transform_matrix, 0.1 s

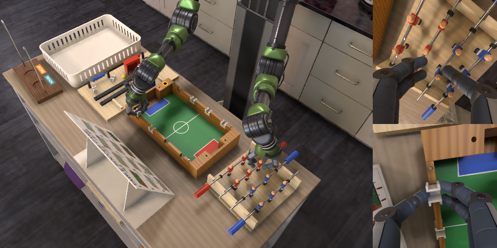R 680 -39 962, -6 -14 -99, -100 5 6, 14, tips 0 -16 144, 12 14 146, -12 15 147. L 537 524 1021, -1 -10 -99, -41 91 -9, 23, tips 0 21 145, 12 -20 147, -12 -20 147. Base. Camera 1176 780 2056, -43 -44 -78, -72 69 1
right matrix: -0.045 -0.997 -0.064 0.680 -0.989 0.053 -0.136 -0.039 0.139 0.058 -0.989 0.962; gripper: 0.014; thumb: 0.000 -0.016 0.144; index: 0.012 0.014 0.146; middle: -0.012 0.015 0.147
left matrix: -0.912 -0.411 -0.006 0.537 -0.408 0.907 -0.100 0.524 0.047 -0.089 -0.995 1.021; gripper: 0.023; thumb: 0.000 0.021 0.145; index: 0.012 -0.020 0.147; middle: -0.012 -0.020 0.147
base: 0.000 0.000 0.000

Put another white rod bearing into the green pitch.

right matrix: -0.047 -0.997 -0.066 0.680 -0.989 0.055 -0.136 -0.039 0.140 0.059 -0.988 0.954; gripper: 0.000; thumb: 0.000 -0.002 0.139; index: 0.012 0.003 0.142; middle: -0.012 0.002 0.142
left matrix: -0.912 -0.411 -0.006 0.537 -0.408 0.907 -0.099 0.524 0.046 -0.087 -0.995 1.021; gripper: 0.024; thumb: 0.000 0.021 0.146
